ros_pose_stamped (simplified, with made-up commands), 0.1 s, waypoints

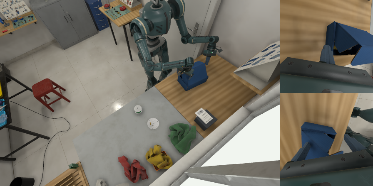R 492 -108 153, -15 13 -98, -97 -23 12, 109. L 536 163 131, 29 -41 -86, -35 -89 31, 0. Base. Camera 877 -792 1116, -45 25 -86, 63 77 -11
right_pose: {position: {x: 0.4924, y: -0.1082, z: 0.1529}, orientation: {x: -0.777, y: 0.621, z: 0.100, w: 0.001}}
right_gripper: {position: 0.1087}
left_pose: {position: {x: 0.5361, y: 0.1625, z: 0.1313}, orientation: {x: 0.954, y: -0.147, z: 0.182, w: 0.188}}
left_gripper: {position: 0.0000}
base: {forward: 0.0000, left: 0.0000, turn_left: 0.000}

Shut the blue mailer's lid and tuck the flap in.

right_pose: {position: {x: 0.4958, y: -0.1015, z: 0.1628}, orientation: {x: -0.743, y: 0.645, z: 0.162, w: -0.078}}
right_gripper: {position: 0.1085}
left_pose: {position: {x: 0.5362, y: 0.1626, z: 0.1315}, orientation: {x: 0.953, y: -0.145, z: 0.183, w: 0.191}}
left_gripper: {position: 0.0003}
base: {forward: -0.0002, left: 0.0003, turn_left: 0.000}
